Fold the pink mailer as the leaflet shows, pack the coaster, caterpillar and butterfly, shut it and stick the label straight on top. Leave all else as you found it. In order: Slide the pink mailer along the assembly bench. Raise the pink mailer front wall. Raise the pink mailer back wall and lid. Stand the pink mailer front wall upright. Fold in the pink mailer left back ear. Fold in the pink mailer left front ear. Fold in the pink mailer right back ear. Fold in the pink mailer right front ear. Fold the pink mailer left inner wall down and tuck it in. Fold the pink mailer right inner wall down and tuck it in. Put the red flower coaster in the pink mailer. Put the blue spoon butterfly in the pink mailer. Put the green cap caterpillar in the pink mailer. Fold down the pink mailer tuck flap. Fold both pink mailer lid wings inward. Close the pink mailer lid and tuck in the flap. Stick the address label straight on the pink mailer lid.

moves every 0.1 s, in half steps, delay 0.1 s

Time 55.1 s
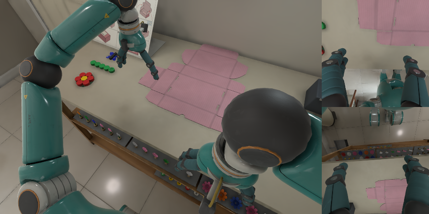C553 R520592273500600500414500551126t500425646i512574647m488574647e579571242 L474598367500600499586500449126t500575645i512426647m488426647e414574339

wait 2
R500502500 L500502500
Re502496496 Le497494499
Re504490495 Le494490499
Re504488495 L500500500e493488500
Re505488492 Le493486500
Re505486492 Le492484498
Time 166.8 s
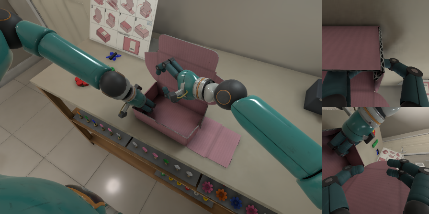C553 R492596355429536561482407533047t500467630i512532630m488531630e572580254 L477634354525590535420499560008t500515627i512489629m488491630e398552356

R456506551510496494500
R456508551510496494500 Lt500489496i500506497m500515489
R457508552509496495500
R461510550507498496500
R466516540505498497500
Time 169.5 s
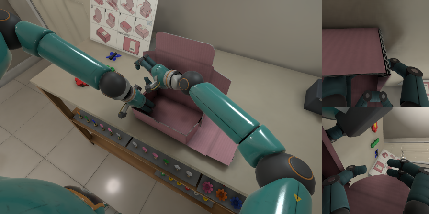C553 R475607374430536561472407524040t500474628i512532630m488531630e555587273 L477634354525590535420499560008t500516630i512488629m488494628e398552356

Rt500479503 Li500499500
R502544499503498505500t500479503
R502504503500500500500t500481502i500498500m500498500 L502502503m500501500
Lm500500501
L500502504t500496498i500502500m500503499
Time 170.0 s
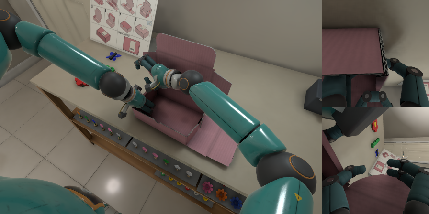C553 R475607374431539561471408525046t500468629i512531630m488531630e555585274 L477634354526590535420499560009t500516629i512487629m488493629e398552356

Rt500493501
Rt500495501 Lt500497499m500504499
R502514499t500496501 Lt500496499i500502500
R506494491500498504500t500497501 Lt500492496i500505498m500508497
R515470482501498506500t500498501 Lt500487492i500508496m500511494
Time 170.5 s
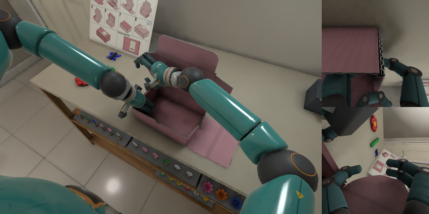C553 R475606374431538561471407524050t500463630i512530630m488530630e555585274 L477634354526590535420499560007t500515629i512489629m488493629e398552356

R536462459499498498500t500502501 Lt500486491i500508495m500513493
R561474434491498489500t500507499e560456449 Lt500486491i500508496m500514493
R574486422488496484500t500508499e563448438 Lt500488493i500506497m500512494
R577492419484496482500 Lt500490494i500504498m500511495
R577492419483496480500
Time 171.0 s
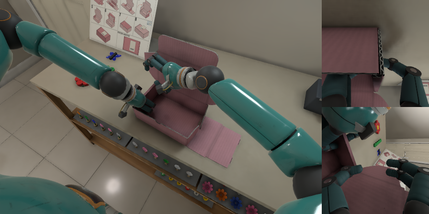C553 R487600361432545558466411529047t500466630i512530630m488530630e567577263 L477634354526590535420499560005t500514629i512491629m488493630e398552356

R577494419483498480500
R578496421485496479500 Lt500488492i500506497m500512494
R578500424482496478500e529454437 Lt500487492i500507497
R577506427480496475500e524452440 Li500506497
R575514428479496473500e516458450
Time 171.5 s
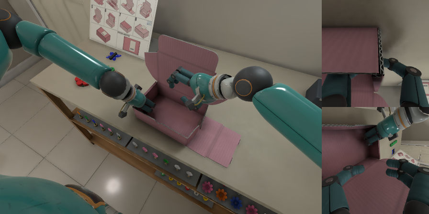C553 R509599340441565548449424540044t500469630i512530630m488530630e578565244 L477634354526590535420499560005t500514629i512491629m488493630e398552356

R575526430475496471500 Lt500485490i500508496m500514493
R575534435473496467500
R574544440471494464500
R572552441469494461500
R570556445469496461500
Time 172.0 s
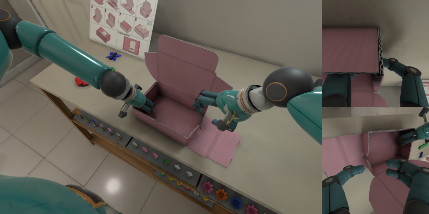C553 R532608319466590526427457553044t500469630i512530630m488530630e581556234 L477634354526590535420499560004t500513629i512491629m488493630e398552356

R566560447471496461500e499494506
R554566457477496470500e498500508
R541570468482498478500
R527576479490498487500
R516578488 Lt500487491i500506497m500513494
